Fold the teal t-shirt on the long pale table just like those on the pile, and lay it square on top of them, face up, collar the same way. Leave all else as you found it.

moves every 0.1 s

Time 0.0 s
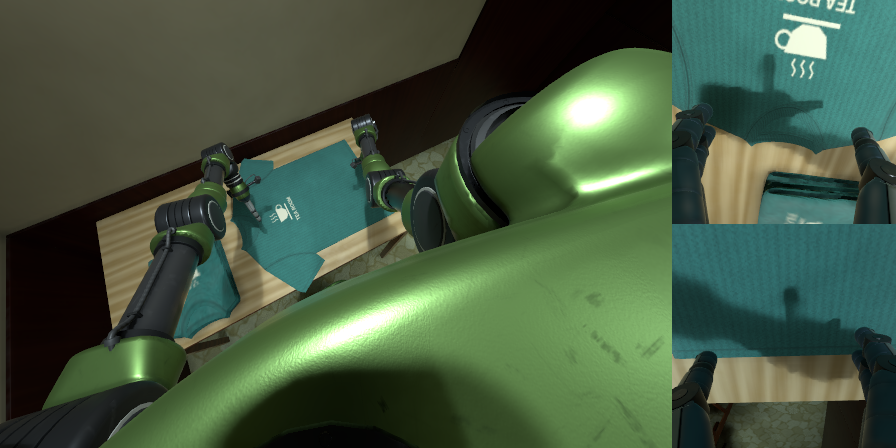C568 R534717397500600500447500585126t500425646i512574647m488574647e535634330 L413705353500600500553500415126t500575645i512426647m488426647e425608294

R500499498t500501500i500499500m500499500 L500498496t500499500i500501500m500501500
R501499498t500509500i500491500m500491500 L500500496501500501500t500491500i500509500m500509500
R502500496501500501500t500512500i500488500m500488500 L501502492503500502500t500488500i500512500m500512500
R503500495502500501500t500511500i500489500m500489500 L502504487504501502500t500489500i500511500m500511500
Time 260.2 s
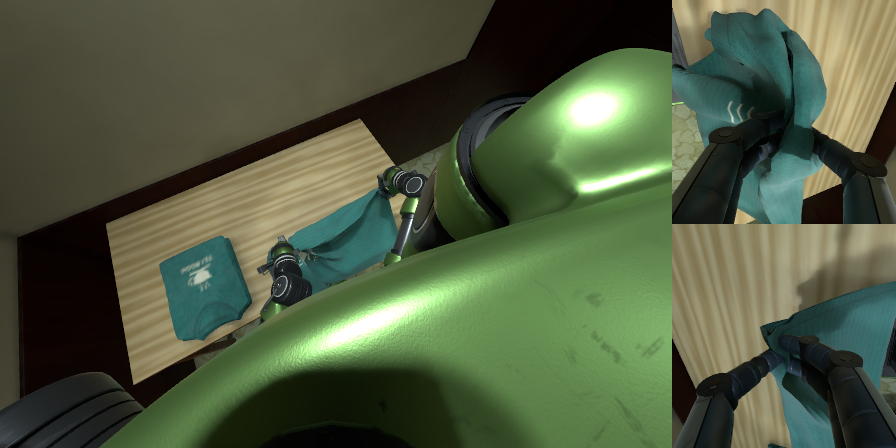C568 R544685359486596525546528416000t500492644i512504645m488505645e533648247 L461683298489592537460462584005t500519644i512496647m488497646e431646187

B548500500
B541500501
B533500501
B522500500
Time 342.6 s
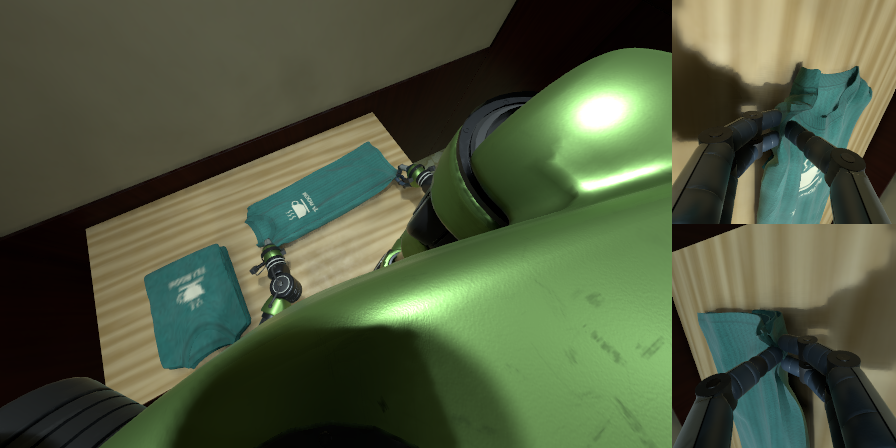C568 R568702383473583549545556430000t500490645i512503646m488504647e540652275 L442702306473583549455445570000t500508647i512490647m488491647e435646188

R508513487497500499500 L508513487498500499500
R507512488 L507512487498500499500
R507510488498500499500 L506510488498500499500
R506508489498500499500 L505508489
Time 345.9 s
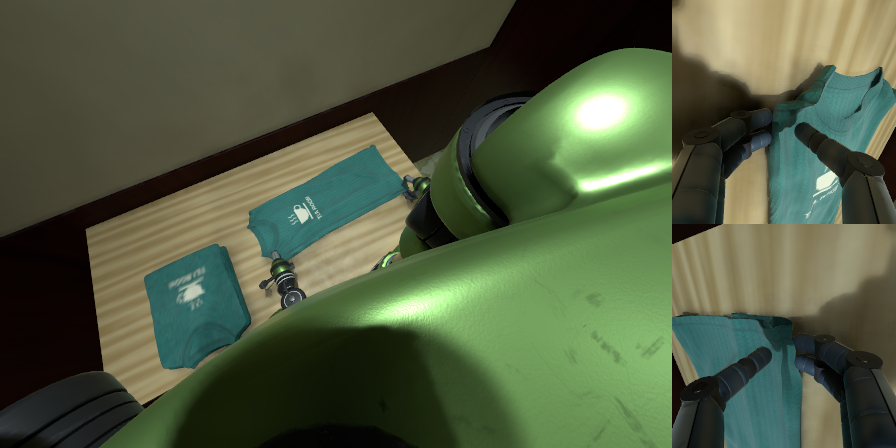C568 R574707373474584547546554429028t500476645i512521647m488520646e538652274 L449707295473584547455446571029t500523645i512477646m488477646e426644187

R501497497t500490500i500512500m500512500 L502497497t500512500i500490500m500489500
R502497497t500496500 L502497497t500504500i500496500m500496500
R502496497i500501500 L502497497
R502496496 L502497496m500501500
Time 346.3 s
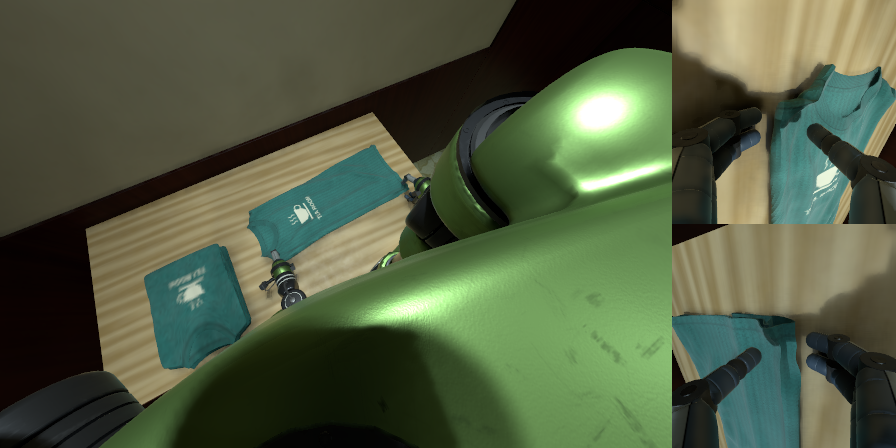C568 R575706372474584547546554429042t500469645i512529646m488529646e538652274 L450706294474584547455446571043t500531645i512471646m488470647e425644187

R502496496 L502496496
R502495496 L502495496
R502494496 L502494496
R502493496 L502493496
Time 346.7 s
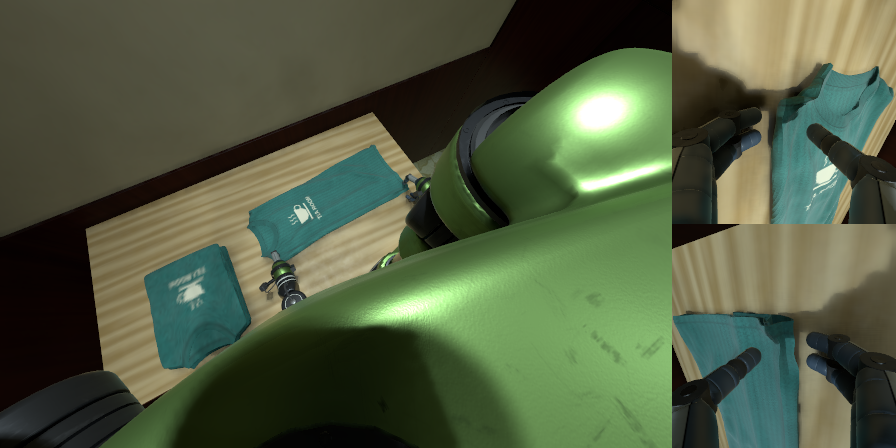C568 R576704371474584547546554429043t500469645i512529646m488529646e537652273 L451704293474584547455446571043t500531645i512471646m488471646e424644187

R502493495 L502493496
R502492495 L502492495
R502492495 L503492495
R502493497 L502494496
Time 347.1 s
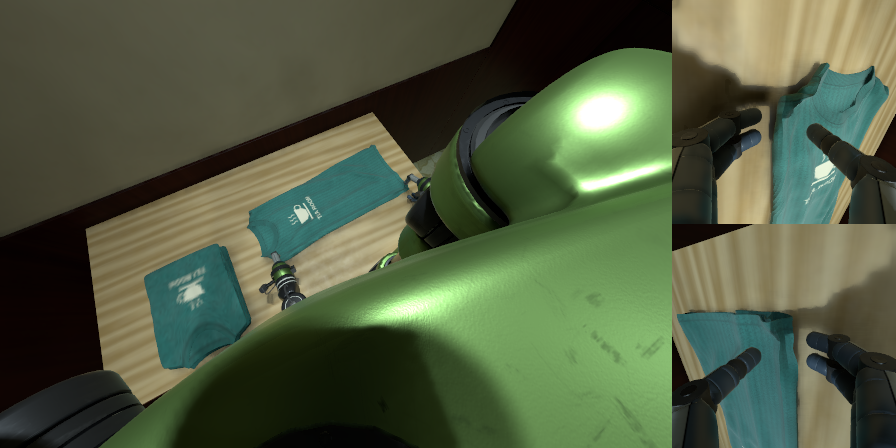C568 R576702370474584547546553429043t500469645i512529646m488529646e536652273 L451701292474584547455446571043t500531645i512471646m488471646e422643187

L501497498
hold
L500499500
hold
R500500499
R500498499 L500498499
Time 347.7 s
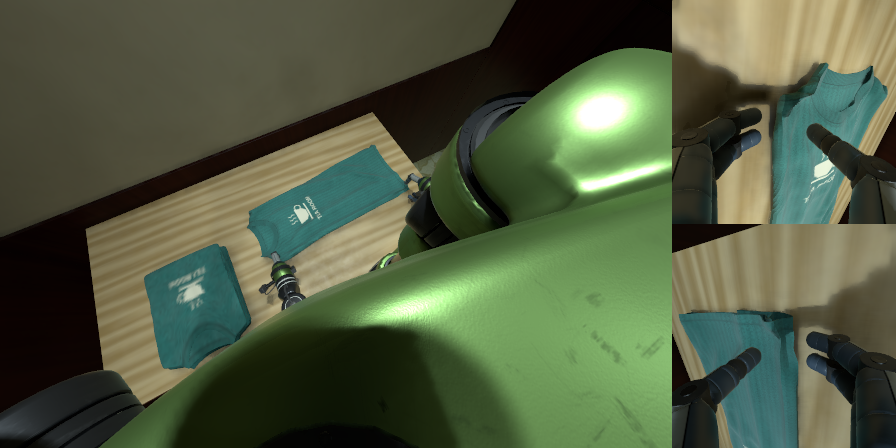C568 R576701370474584547546553429043t500469645i512529646m488529646e536652273 L451701291474584547455446571043t500531645i512471646m488471646e422643187

R500493499e500493500 L500493499e499493500
R500484499e500484500 L500485499e500484500
R500476499e500476500 L500476500e500476500
R500469499e499473499 L500469500e499473499
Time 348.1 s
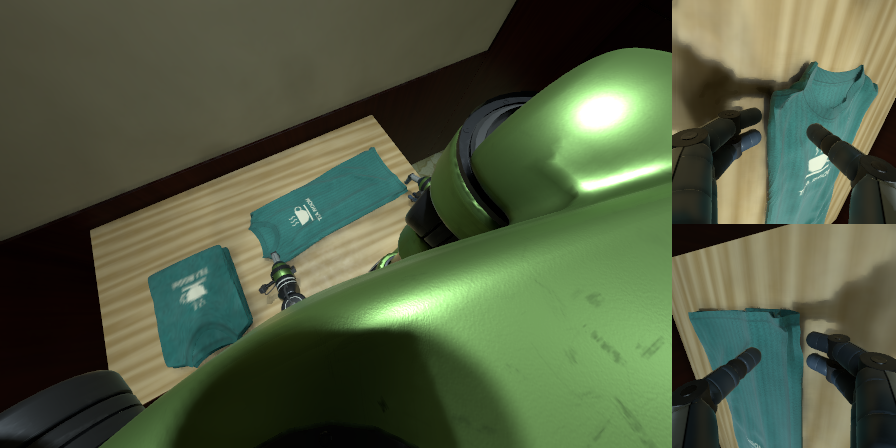C568 R577701369474584547546553429043t500469645i512529646m488529646e536653273 L451700291474584547455446571043t500531645i512471646m488471646e422644187

R500467500e499473499 L500467500e499473499
R500469500e499474500 L500470499e499473499
R500472500e500474500 L500472499e499474500
R500474499e500474500 L500475499e499474500
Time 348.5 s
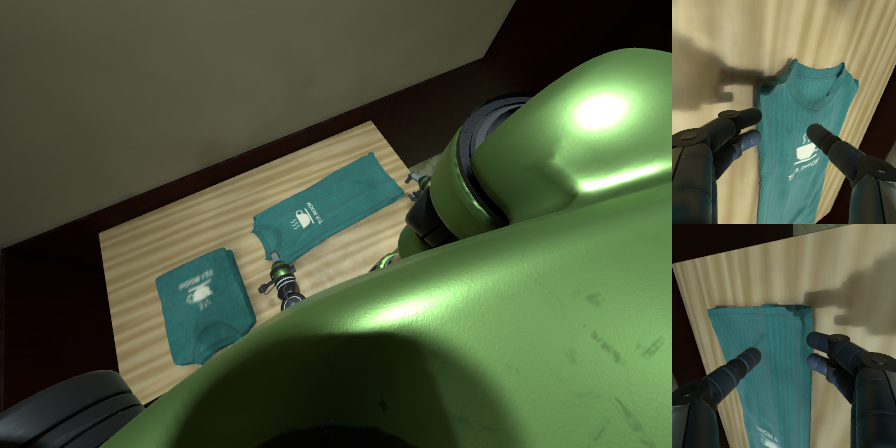C568 R577699370474584547546553429043t500469645i512529646m488529646e536653273 L451699291474584547455446571043t500531645i512471646m488471646e421644187

R500475499e500474500 L500475500e500474500
R500474499e500474500 L500475500e500474500
R500475500e500474500 L500475500e500474500
R500478500e500474500 L500478499e500474501
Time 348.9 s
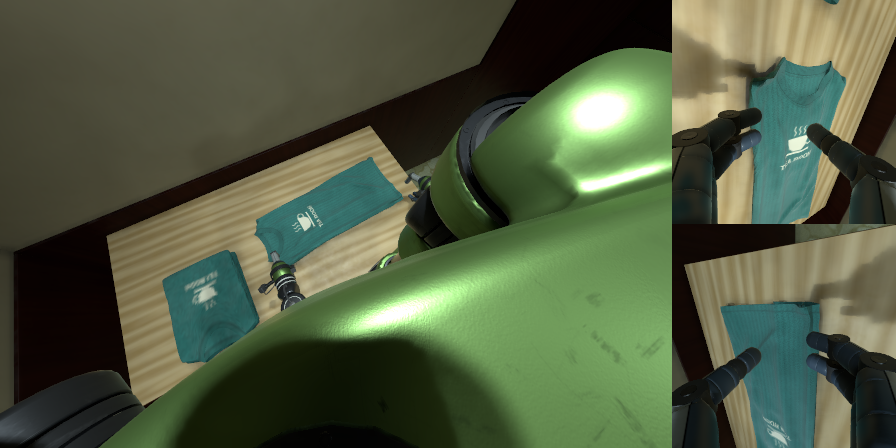C568 R577700369474584547546553429043t500469645i512529646m488529646e536653272 L451699291474584547455446571043t500531645i512471646m488471646e422644187

R500486500e500480500 L500486499e500480501
hold
hold
R500499499
hold
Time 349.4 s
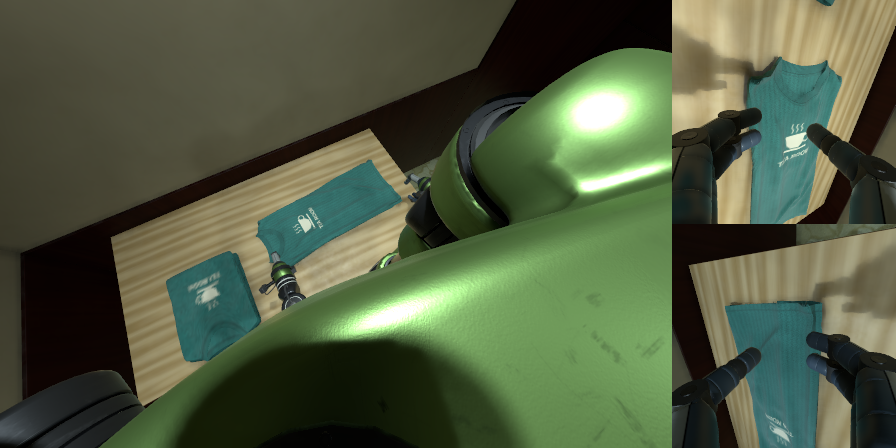C568 R576701369474584547546553429043t500469645i512529647m488529646e536652273 L451701291474584547455446571043t500531645i512471646m488471646e422643187

hold
R494500500502494498500t500496500i500504500m500504500 L496500501502494497500t500504500i500496500m500496500
R487501501503487496500 L491502504503487495500
R482502501504483494500t500497500 L488503506504482492500
R481503501504481492500 L487503506504481491500
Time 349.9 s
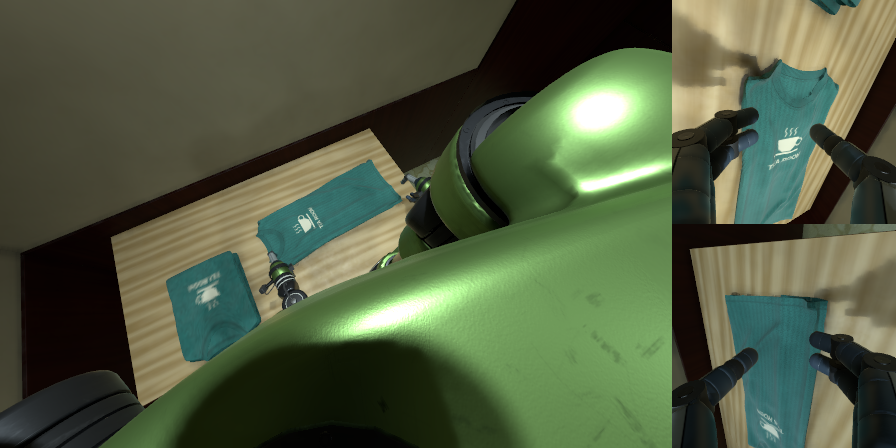C568 R573702370472584546556553436049t500466645i512532646m488532646e537652273 L449702293472584546444447564049t500534645i512468646m488468646e424644188

R481503501505481490500 L488503506505481490500
R481503501506481490500 L487502505506481490500
R480502500506481490500 L487503505506481490500
R480502500505481490500 L487503506506481489500
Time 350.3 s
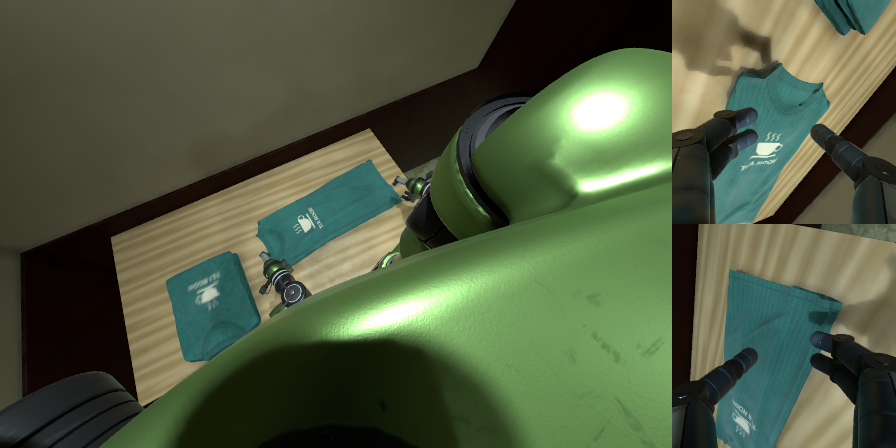C568 R566703370472585545574549454050t500466645i512533646m488533646e538652273 L445703295472585545425451546050t500534645i512467646m488467646e429646189

R480502500505481489500 L487503506505481489500
R481502500505481490500 L488502506505481490500
R480503499506481490500 L488502506505481490500
R480502499506481490500 L488503506505481490500
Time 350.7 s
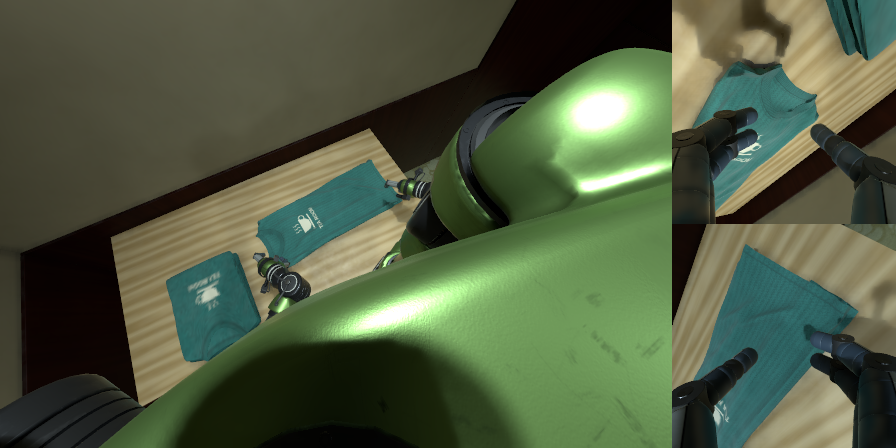C568 R559704370473585545588541476050t500466645i512533646m488533646e538652273 L440704297473585545412460524050t500534645i512467646m488467646e434647192

R480502499506481490500 L487503506505481490500
R480502499505481490500 L488502506505481490500
R480502499505481490500 L488502505505480490500
R480502498505481490500 L488502506505480490500
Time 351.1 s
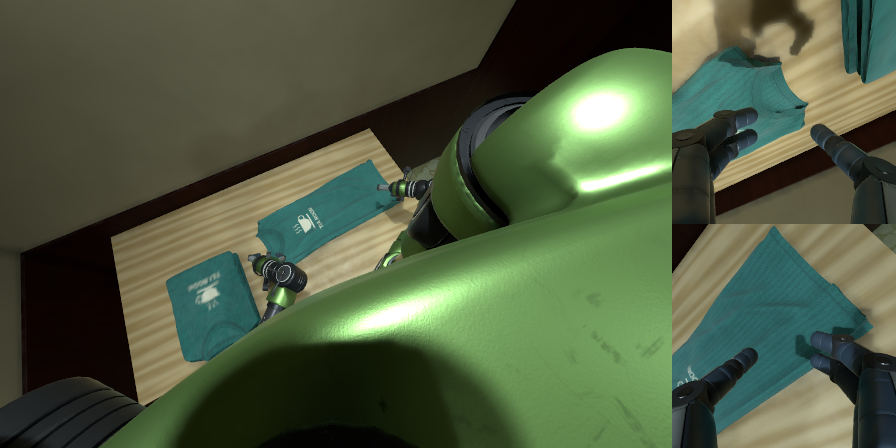C568 R552705370473586544595530500050t500466645i512533646m488533646e538652273 L436705299474586544404471500050t500534645i512467646m488467646e438648195

R480502498505481490500 L488503506505481490500
R479502497505481490500 L489502507505481490500
R479502497505480490500 L489502506505481491500
R479502497505480491500 L489502506505481491500
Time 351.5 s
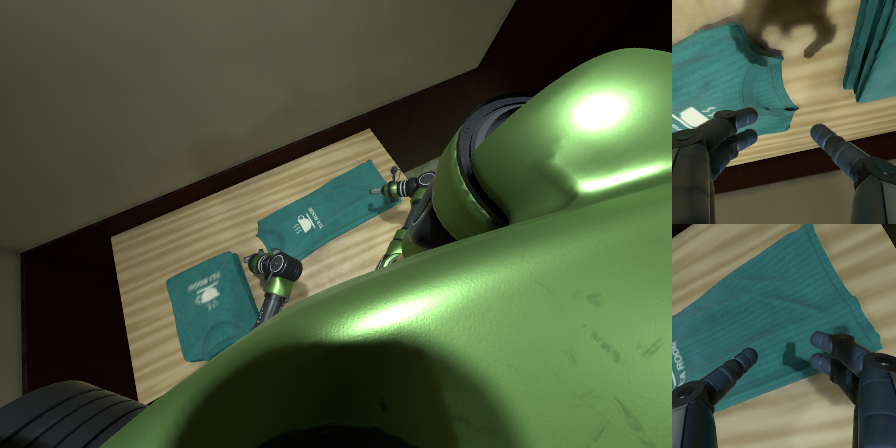C568 R545706369474586543596517523050t500466645i512533646m488533646e539652273 L432706302474586543404483476050t500534645i512467646m488467646e442650199

R480502497505481491500 L488502506505481490500
R480502496505481491500 L488502506505481490500
R479502496506481490500 L489502507505480490500
R478501496506480490500 L489502506505480490500
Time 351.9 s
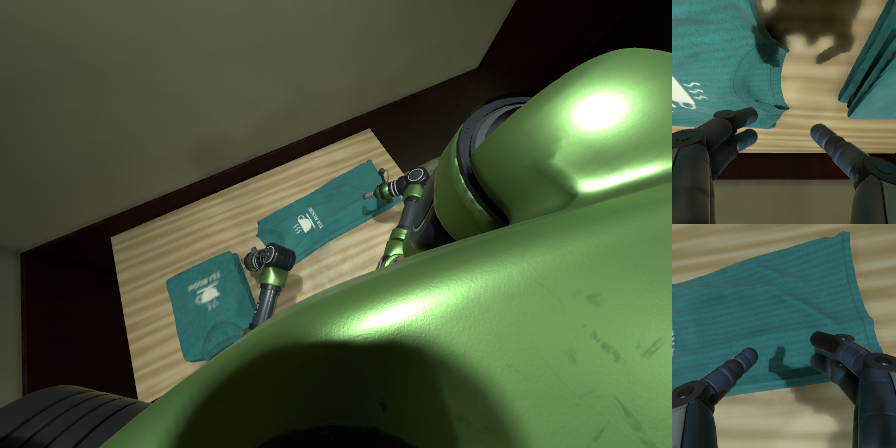C568 R538707369474587543589504546050t500466645i512533646m488533646e539652272 L428707304474587543411496454050t500534645i512467646m488467646e445651203

R478502495505481490500 L489502506505481490500
R479502495505481491500 L488502506505481491500
R479502495505481491500 L488502506505481491500
R478501495505480491500 L488502506505480491500
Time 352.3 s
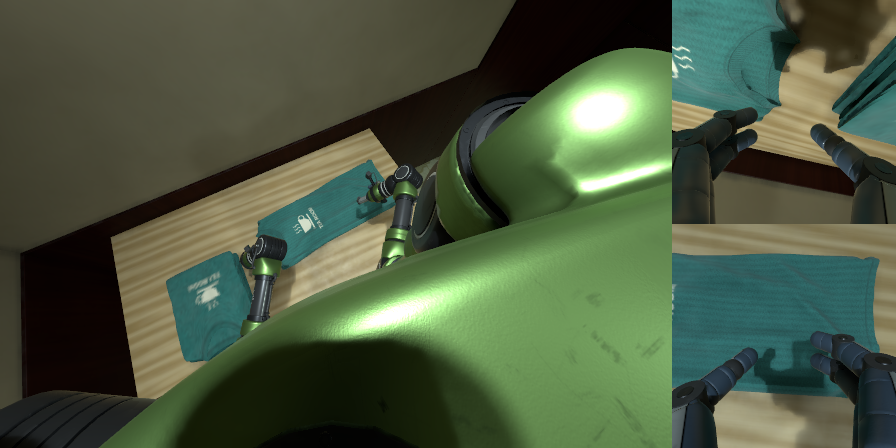C568 R531708367474587542576491565050t500466645i512533646m488533646e540652271 L424708307474587542425509435050t500534645i512467646m488467646e446651209

R478502495505480490500 L489502506505481490500
R478502494505480490500 L489502506505481490500
R478502494505481491500 L489502506505481490500
R478501494505481491500 L488502506505480491500
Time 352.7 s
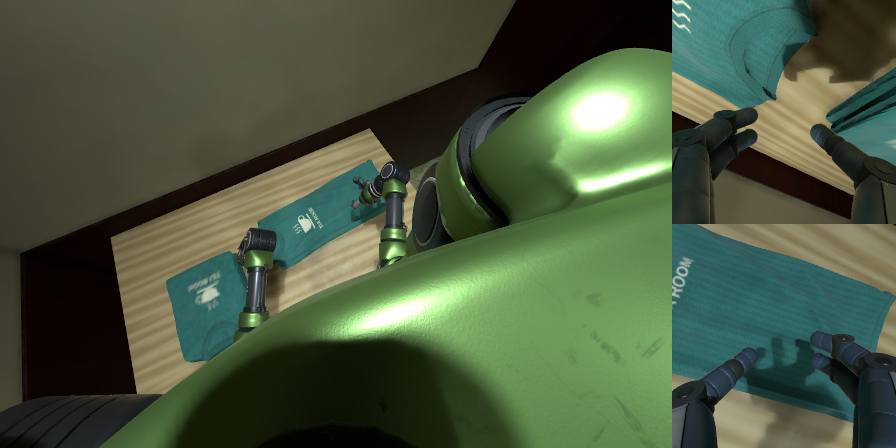C568 R523709366474587541556479580050t500466645i512533646m488533646e540652271 L420709309475587542443522420050t500534645i512467646m488467646e447652214

R478501494505481491500 L489502506505480491500
R478501494506480491500 L489501506505480491500
R477502494506480491500 L489501506505481490500
R477502493505480491500 L489502507505481490500
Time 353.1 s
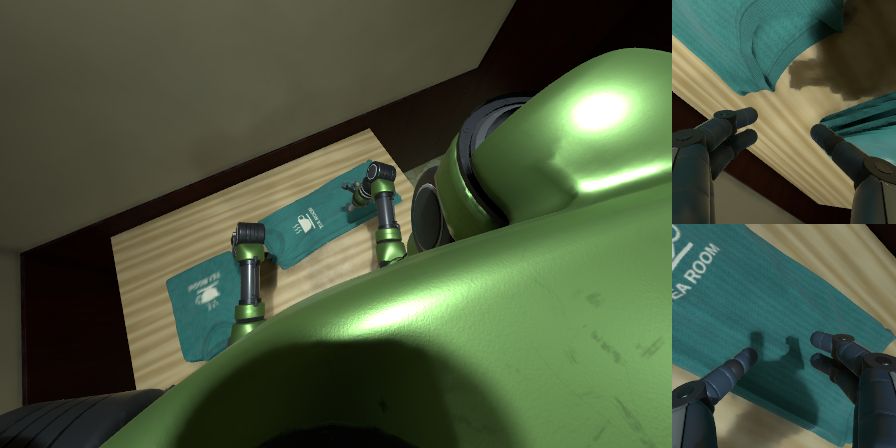C568 R515710364474587541533468589050t500466645i512533646m488533646e541652270 L416710311475588541467532411050t500534645i512467646m488467646e447652219

R477502493505481490500 L490502507505481490500
R478501493505481490500 L491502507505480491500
R478501493505481491500 L491501507505480491500
R478501493505480491500 L491501507505480491500
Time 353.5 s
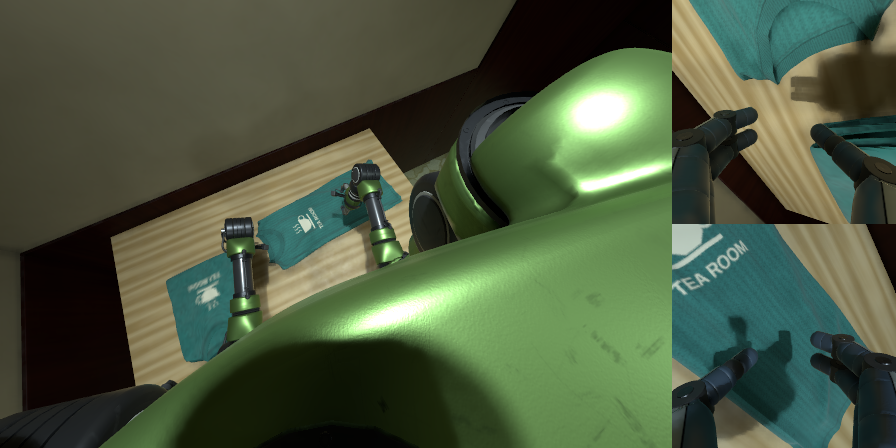C568 R507710362475588541508460591050t500466645i512533646m488533646e542652271 L413711314475588540492540409050t500534645i512467646m488467646e446652223

R477501493504480491500 L491501508505481490500
R477501492504480491500 L492501508505481490500
R477501492504481491500 L493501508504481491500
R478501492505480491500 L493500509504480491500
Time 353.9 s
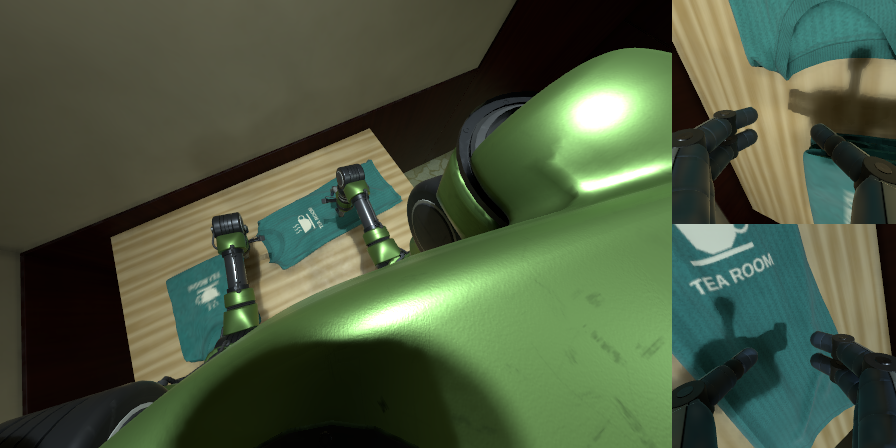C568 R500711359476589539482456588050t500466645i512533646m488533646e542652273 L410711317476589540518544412050t500534645i512467646m488467646e444651228

R478500492505480491500 L494501509504480491500
R477500492504480490500 L493500510504480490500
R476500491503480490500 L494501510504480490500
R476501491503480490500 L494500510503480490500
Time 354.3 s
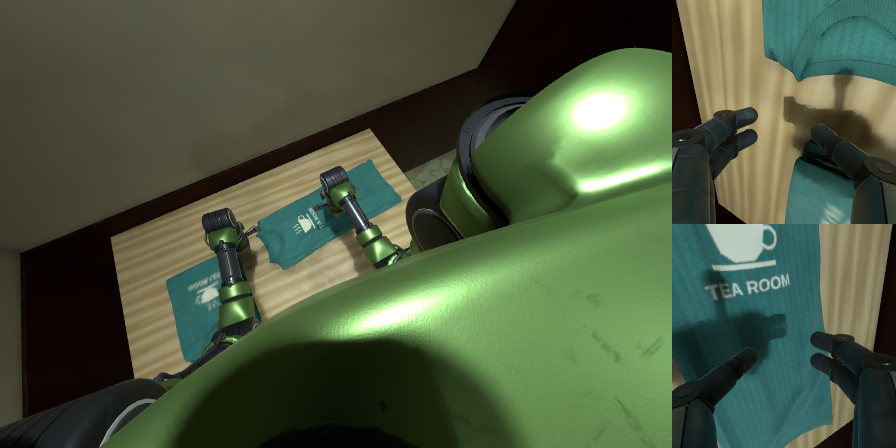C568 R492711357477589538456455578050t500466645i512533646m488533646e542652275 L407712321477590538544545422050t500534645i512467646m488467646e442651232

R475501491503480491500 L494500511503480490500
R475500490502480491500 L494500511502480490500
R474500490502480491500 L494500511502480490500
R474500490501480490500 L494500511502480490500
